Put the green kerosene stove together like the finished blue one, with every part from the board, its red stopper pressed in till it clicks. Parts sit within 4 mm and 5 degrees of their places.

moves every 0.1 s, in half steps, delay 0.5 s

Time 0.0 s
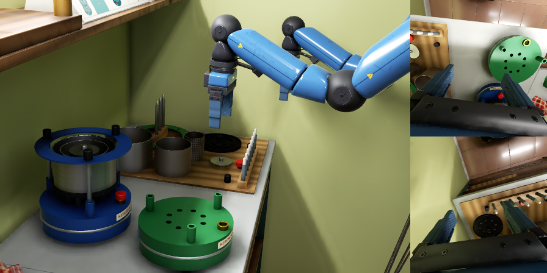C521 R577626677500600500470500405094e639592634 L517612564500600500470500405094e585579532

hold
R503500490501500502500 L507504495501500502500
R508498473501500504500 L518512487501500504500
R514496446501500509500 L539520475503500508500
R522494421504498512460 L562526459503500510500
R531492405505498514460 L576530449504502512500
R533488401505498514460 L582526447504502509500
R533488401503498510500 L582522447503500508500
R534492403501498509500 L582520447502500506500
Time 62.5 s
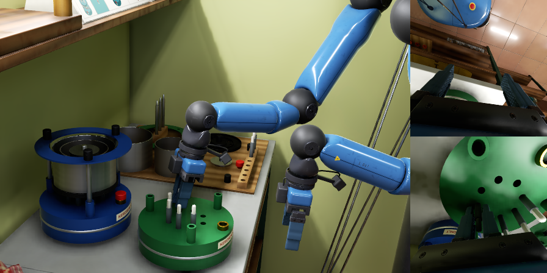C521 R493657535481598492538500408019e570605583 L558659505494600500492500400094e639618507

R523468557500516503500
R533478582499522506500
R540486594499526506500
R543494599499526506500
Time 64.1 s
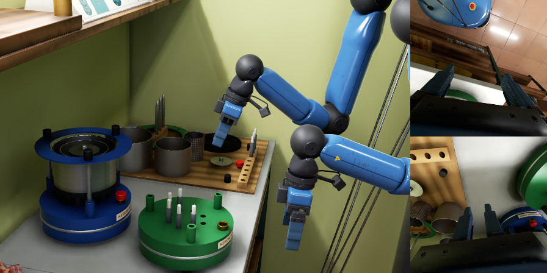C521 R518638593468595503489500401026e601622609 L558659505494600500492500400094e639618507

R548512596499526496500
R548514596500526493500
R546520597499526491500
R545526595497528492500
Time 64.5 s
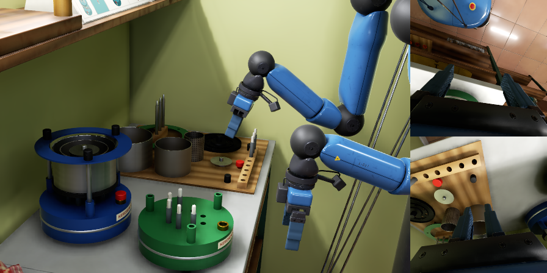C521 R528639614470595509471499404026e613624613 L558659505494600500492500400094e639618507

R543534585497526492500
R535538571497522492500
R522534545498514494500
R509526523500508497500
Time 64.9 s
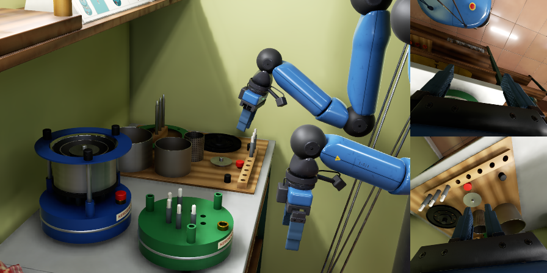C521 R539641635476596512453500412026e621624613 L558659505494600500492500400094e639618507

R501516509
hold
R500500500500500500500
hold
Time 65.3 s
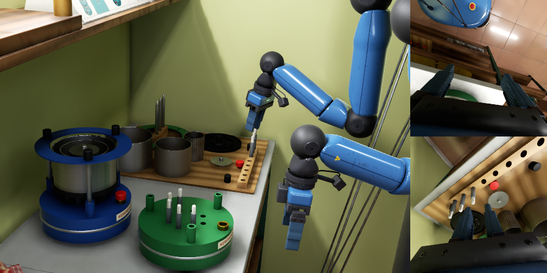C521 R547649652483598513438500421026e622623611 L558659505494600500492500400094e639618507

R500502500
R499518498
R500534497
R502548499
R502556499
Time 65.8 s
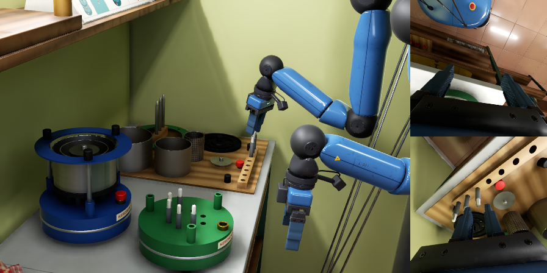C521 R548651654484598513437500423026e623623610 L558659505494600500492500400094e639618507

R500548500
R500534500
R500518500
hold
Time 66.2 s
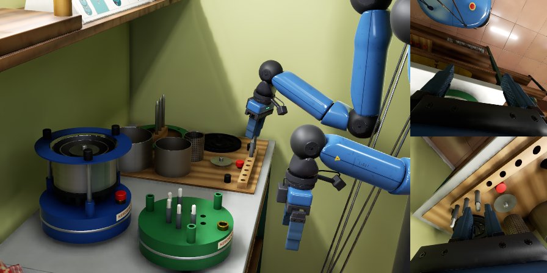C521 R548657653484598513437500423026e624623610 L558659505494600500492500400094e639618507

hold
R500498500500500500474
hold
hold
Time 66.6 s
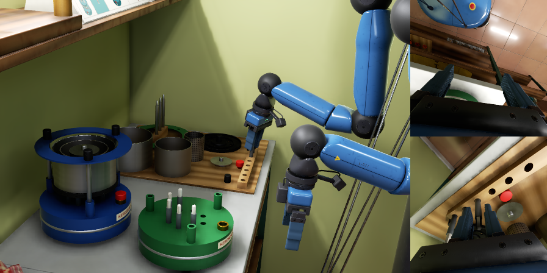C521 R548666653484598513437500423026e626623608 L558659505494600500492500400094e639618507

hold
hold
hold
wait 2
R500480500
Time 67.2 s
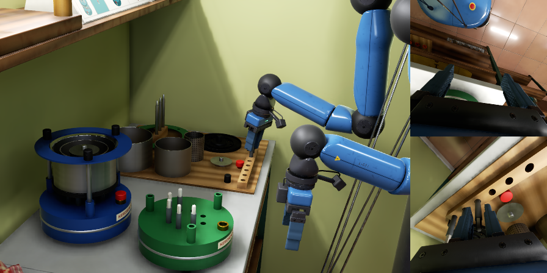C521 R548666653484598513437500423019e627623608 L558659505494600500492500400094e639618507

R500460500
R500450500
R498450494500498500500
R482454461499488498500
R465462427499478498500
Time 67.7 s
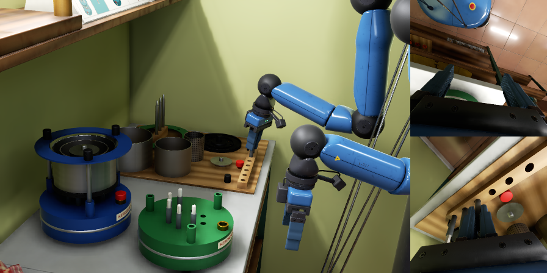C521 R548666653484598513437500423012e627623608 L558659505494600500492500400094e639618507

R456474406500474500500
R453484399498472501500
R452490397498472501500
R450492398498472501500
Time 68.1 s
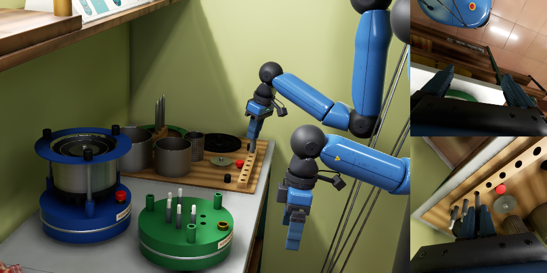C521 R547655652484598513438500422012e625623609 L558659505494600500492500400094e639618507

R450494398497472500500
R452494397497472500500
R452494397498474501500
R452494397500474500500
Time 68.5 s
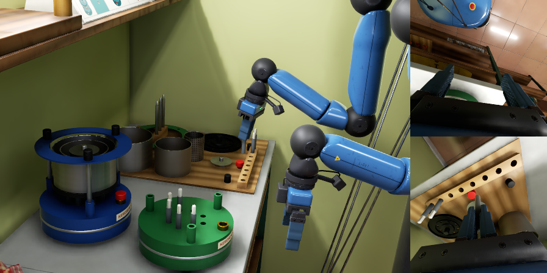C521 R537650629481598510457501410012e620624613 L558659505494600500492500400094e639618507

R453492396500474500500
R457490394498474501500
R458488392497474500500
R461488393497474500500
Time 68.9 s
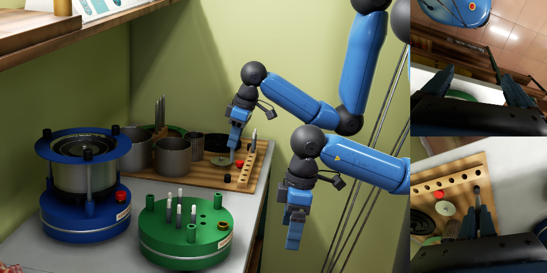C521 R527648609480598506474500404012e613624613 L558659505494600500492500400094e639618507

R465486392498472501500
R468486393498472501500
R473484392500474500500
R479482390500474500500
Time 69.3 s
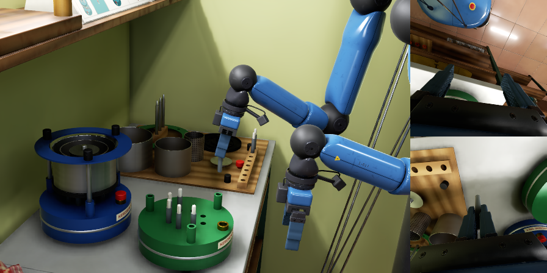C521 R518646587479598502492501400012e601622609 L558659505494600500492500400094e639618507

R483484389498472501500
R488486389498472501500
R493492390498472501500
R498500394497474500500
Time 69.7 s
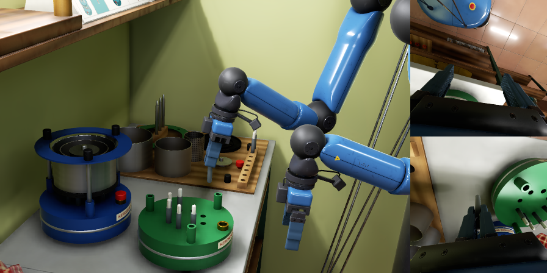C521 R510643560480598497515501401012e586617597 L558659505494600500492500400094e639618507

R502514413499478498500
R504526436500484500500
R503530466498490501500
R502526489
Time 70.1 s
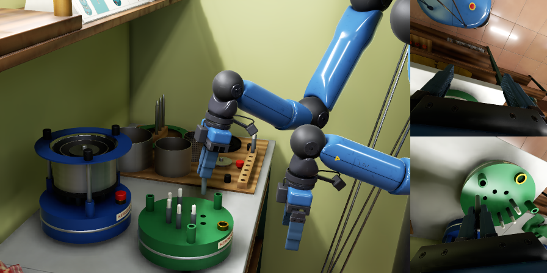C521 R507640539480598494533501406012e580612588 L558659505494600500492500400094e639618507

R500518500
hold
hold
hold
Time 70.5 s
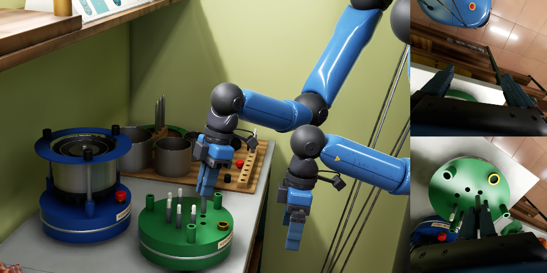C521 R508644521482598491547500412012e576607579 L558659505494600500492500400094e639618507

hold
R500502500
R500504500
R502508499
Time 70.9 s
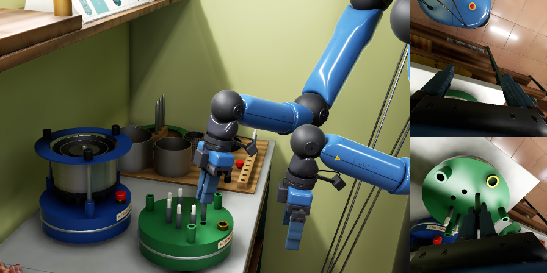C521 R508647521482598490547500412012e577607578 L558659505494600500492500400094e639618507

R502510499
R500510500
R500510500
R500510500
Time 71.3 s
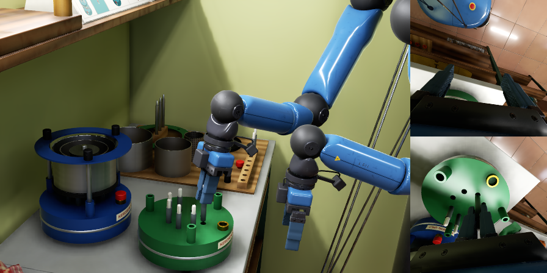C521 R507648521482598490547500412012e577607579 L558659505494600500492500400094e639618507

R500508500
R500508500
R500510500
R500510500
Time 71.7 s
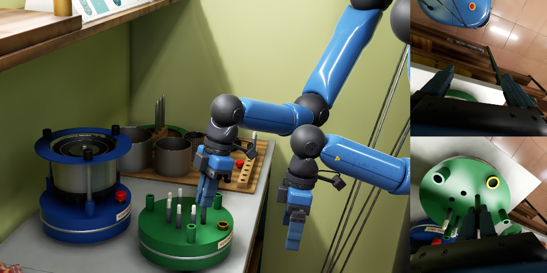C521 R508650521482598490547500412012e577607579 L558659505494600500492500400094e639618507

R500510500
R500510500
R500510500
R500510500
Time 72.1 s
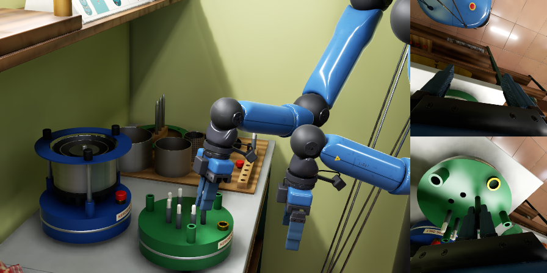C521 R508652520482598490547500412012e577607579 L558659505494600500492500400094e639618507

R500510500
R500510500
R500510500
R500510500
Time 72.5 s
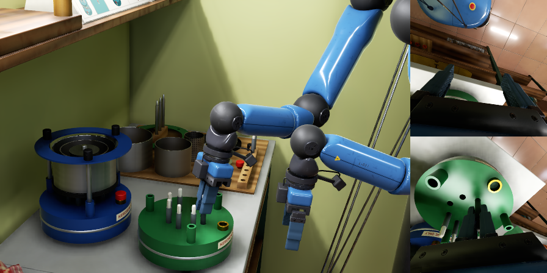C521 R508654520482598490547500412012e577607579 L558659505494600500492500400094e639618507

R500508500
R500506500
R500502500
hold
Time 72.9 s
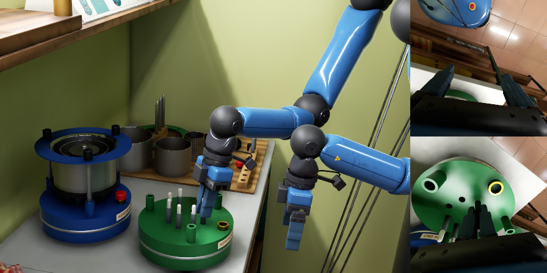C521 R508657520482598490547500412012e578608579 L558659505494600500492500400094e639618507

hold
R500500500500500500510
R500500500500500500507
hold
hold
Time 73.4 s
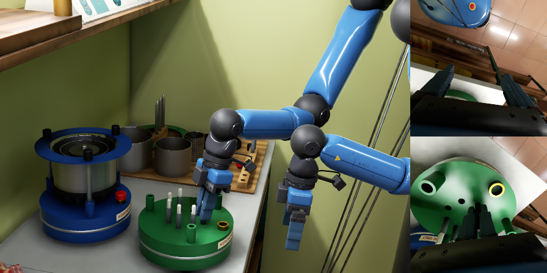C521 R508658520482598490547500412012e578608579 L558659505494600500492500400094e639618507

R500500500
hold
hold
hold
hold
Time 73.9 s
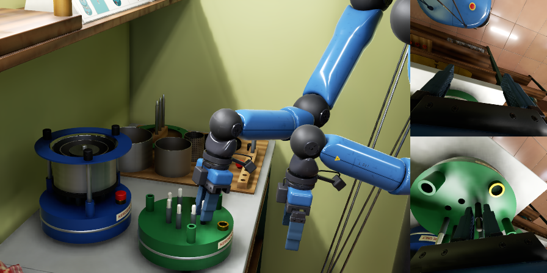C521 R507658520482598490547500412022e578608579 L558659505494600500492500400094e639618507

R500480500
R500460500
R500438500
R502426503
R504434517
R508450536500504503500
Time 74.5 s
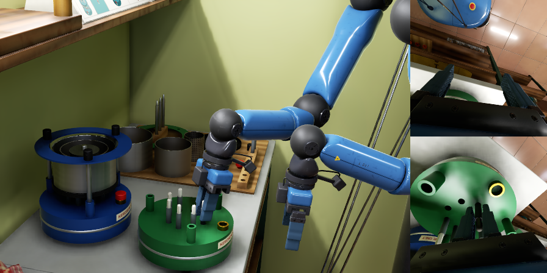C521 R507658520482598490547500412019e578608579 L558659505494600500492500400094e639618507

R518466563498508504500
R526478589496508505500
R531488603497510507500
R532494605499512506500
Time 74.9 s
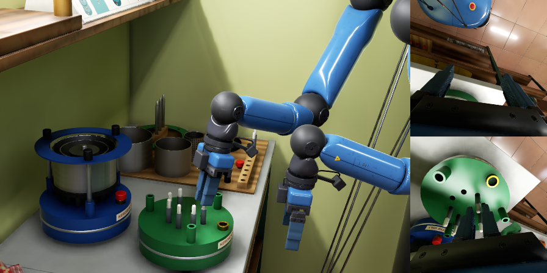C521 R508646521482598490547500412019e577607578 L558659505494600500492500400094e639618507

R532498605499512506500
R532500605499512506507
R532502605500514503500
R532504605500514503500
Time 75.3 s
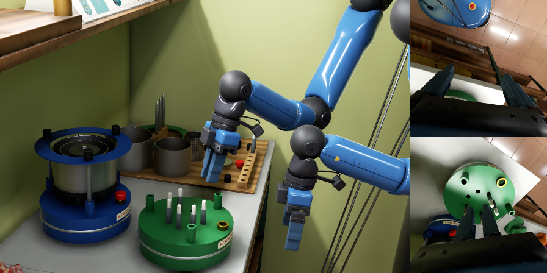C521 R511638534478597489544499410019e581612586 L558659505494600500492500400094e639618507

R533504606501512504500
R533502606500512503500
R533502606500514503500
R535504605501514502500
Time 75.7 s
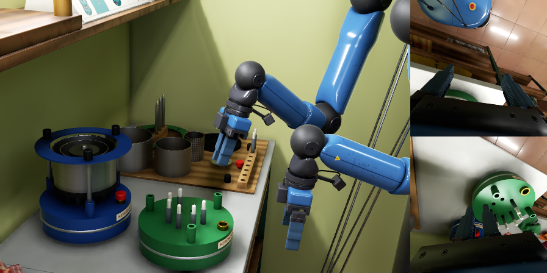C521 R519636559472595490534500406019e596621602 L558659505494600500492500400094e639618507

R534504603501514502500
R533506606502514499500
R533508606502514499500
R533508606502514499500
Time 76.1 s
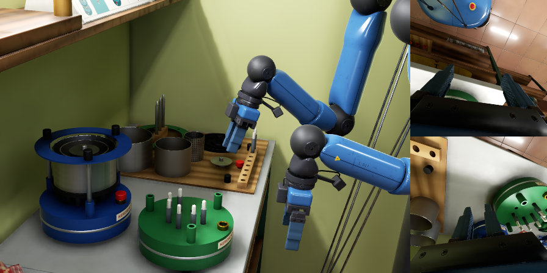C521 R526637582469595491525499403026e610623612 L558659505494600500492500400094e639618507

R533512606502514496500
R532514607501512494500
R531518606501512494500
R531522606503512493500
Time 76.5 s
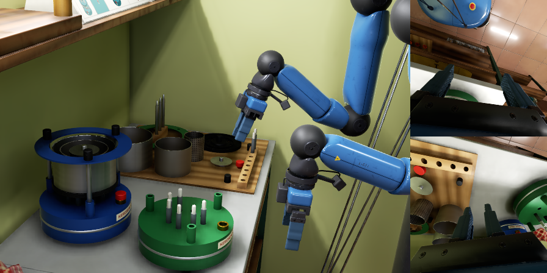C521 R533637602468594494516499401026e619624614 L558659505494600500492500400094e639618507

R531528606501512492500
R527532604501510492500
R524536596501508492500
R520536584501508492500
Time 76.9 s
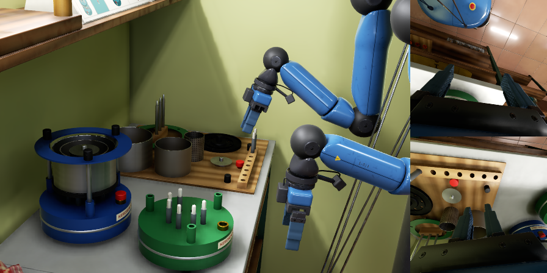C521 R540639626469595497507499400026e625623612 L558659505494600500492500400094e639618507

R513530560503506493500
R507520537502502496500
R504510517500500497500
hold
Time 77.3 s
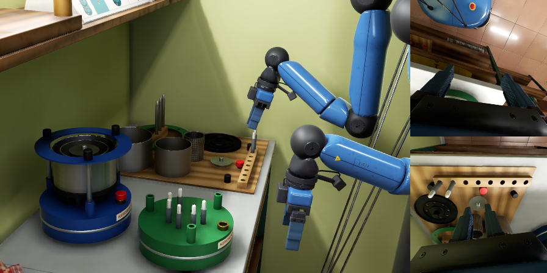C521 R546645648474597500498499400026e622623610 L558659505494600500492500400094e639618507

hold
R503516500
R505536504502502499500
R505550504
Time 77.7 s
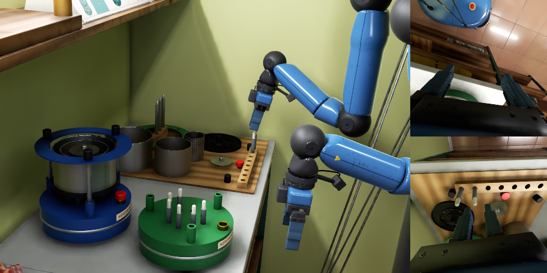C521 R549651661479598501495500400026e618624612 L558659505494600500492500400094e639618507

R501556502
R500548500
R500534500
R500516500
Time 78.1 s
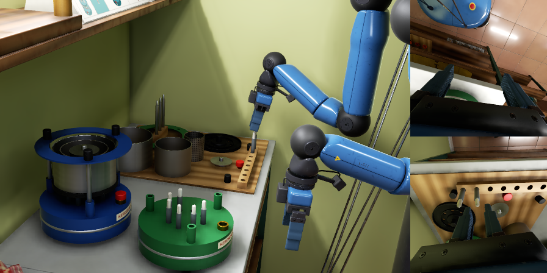C521 R550653662479598501495500400026e618624612 L558659505494600500492500400094e639618507

hold
hold
R500500500500500500474
hold
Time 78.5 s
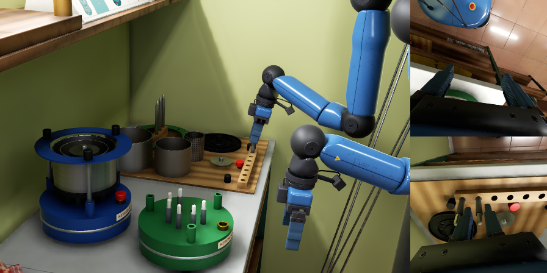C521 R550664663480598502494500400026e621624610 L558659505494600500492500400094e639618507

hold
R500498500
hold
hold
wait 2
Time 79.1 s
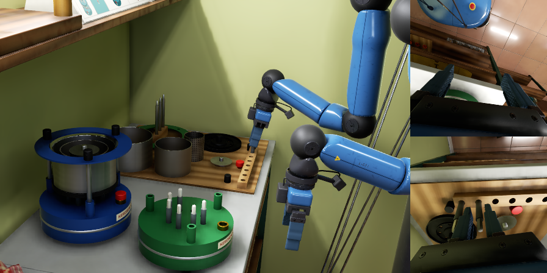C521 R550666663480598502494500400026e621624610 L558659505494600500492500400094e639618507

R500482500
R500464500
R500456500
R498456494
R486462463500498500500
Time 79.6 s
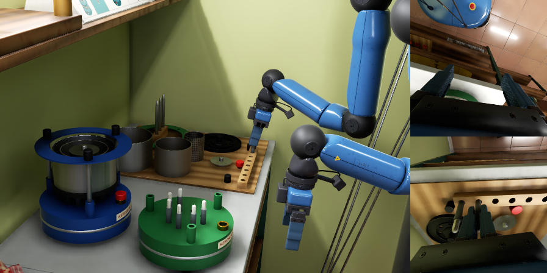C521 R550666663480598502494501400012e621624610 L558659505494600500492500400094e639618507

R472468429500496500500
R464474411500496500500
R461478403498496501500
R458484400498494501500
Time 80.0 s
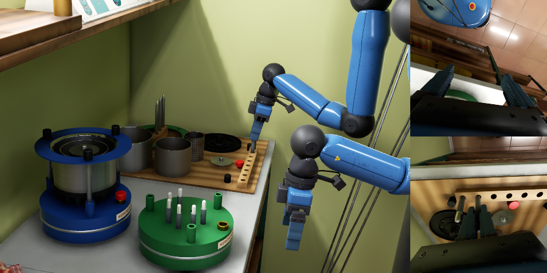C521 R550660663480598502494501400012e620624610 L558659505494600500492500400094e639618507

R460488401498494501500
R458490400497494500500
R460490398497494500500
R458492400498492501500
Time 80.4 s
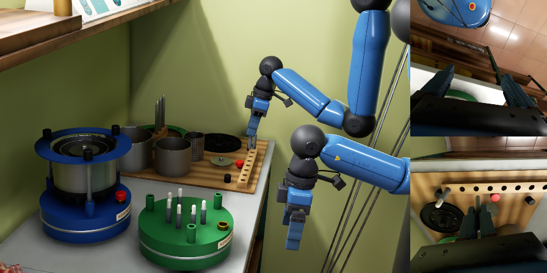C521 R544652647480598502496501400012e622624611 L558659505494600500492500400094e639618507

R457492398498492501500
R459492397498494501500
R460492398498492501500
R458494400497492500500
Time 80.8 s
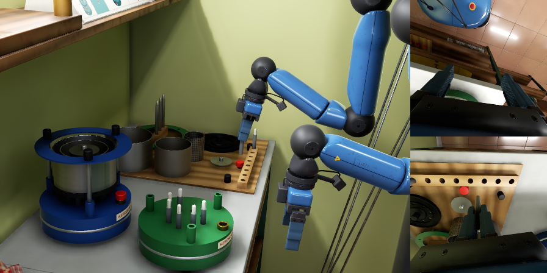C521 R535649625480598501500501400012e619624613 L558659505494600500492500400094e639618507

R457492398499492498500
R459490397500490500500
R460488398498488501500
R463484399498488501500
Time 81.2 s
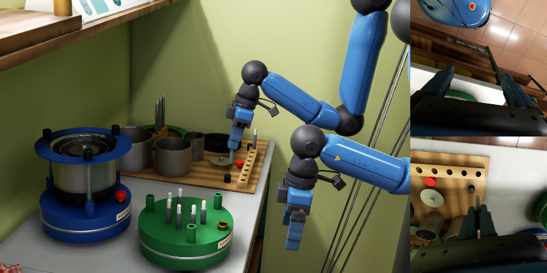C521 R528648606479598500505501400012e612624613 L558659505494600500492500400094e639618507

R463478399498488501500
R463478399498490501500
R463482399497492500500
R463492399499494498500
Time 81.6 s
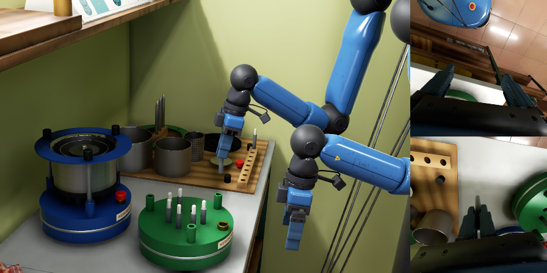C521 R519646584480598499511501401012e599622608 L558659505494600500492500400094e639618507

R464502403500496500500
R468514417
R475522437498498501500
R485526464
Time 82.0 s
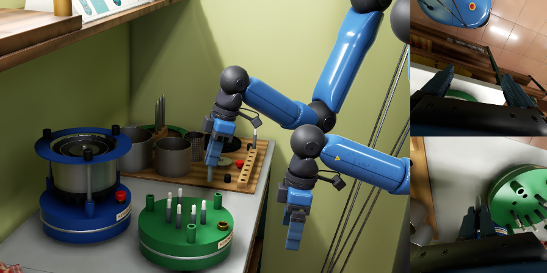C521 R511642561479598497520501402012e587617598 L558659505494600500492500400094e639618507

R495524486
R499516498
hold
hold
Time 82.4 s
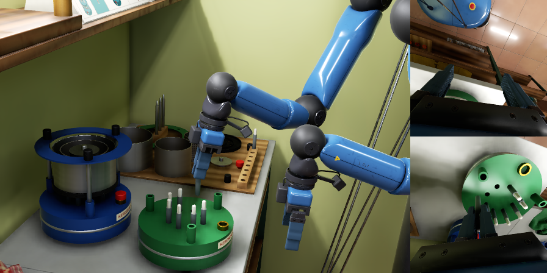C521 R503642540480598496523501403012e577610586 L558659505494600500492500400094e639618507

hold
hold
R501502502
R501504502
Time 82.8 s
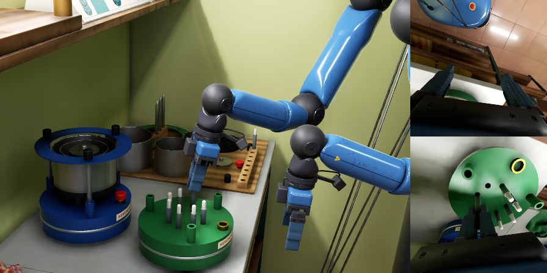C521 R501647535480598495523500403012e576609584 L558659505494600500492500400094e639618507

R500508500
R500510500
R500510500
R500510500
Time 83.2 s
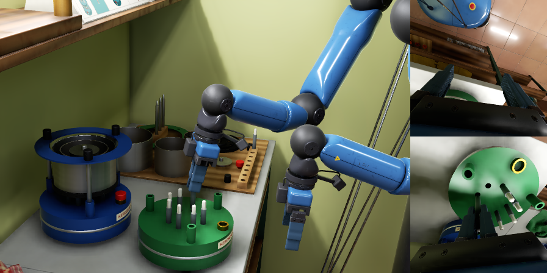C521 R501647535480598495523500403012e576609584 L558659505494600500492500400094e639618507

R501512502
R501516502
R500500500
hold
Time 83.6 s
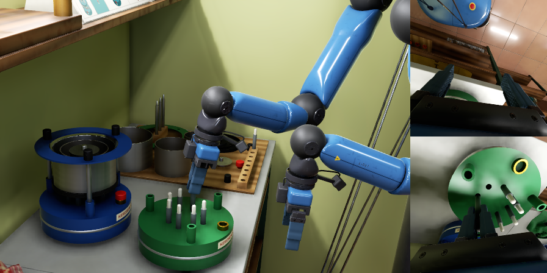C521 R501649535480598495523500403012e576609584 L558659505494600500492500400094e639618507

hold
hold
hold
hold
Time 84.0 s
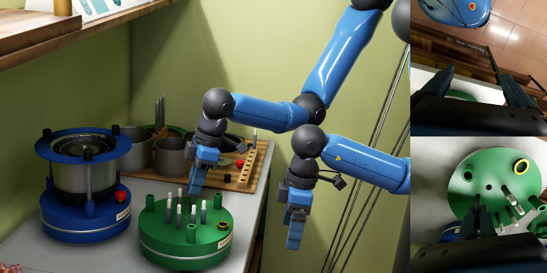C521 R501650535479598495523500403012e576609584 L558659505494600500492500400094e639618507

R500492500
R500486500
R500488500
hold
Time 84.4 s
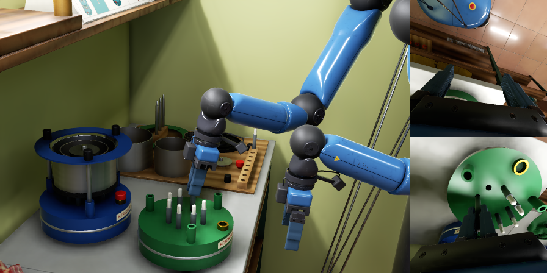C521 R501650535480598495523500403012e576609584 L558659505494600500492500400094e639618507

hold
hold
R502500499
R502504499
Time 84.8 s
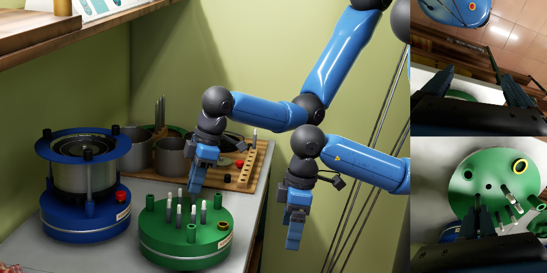C521 R501648535480598495523500403012e576609584 L558659505494600500492500400094e639618507

R502508499
R502508499
R502510499
R500510500
R500510500
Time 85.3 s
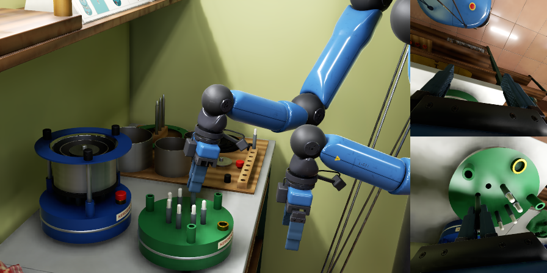C521 R501648535480598495523500403012e576609584 L558659505494600500492500400094e639618507

R500510500
R500510500
R500510500
R500510500
